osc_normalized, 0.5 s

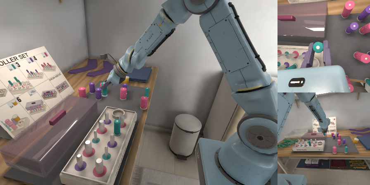R 624 -213 177, 70 13 -71, 18 -98 0, 24. Base. Camera 364 413 523, 13 -86 -50, -98 -19 7

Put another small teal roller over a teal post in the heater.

[-0.272, 0.674, 0.069, 0.000, -0.007, 0.328, 1.00, 0.000, 0.000, 0.000]
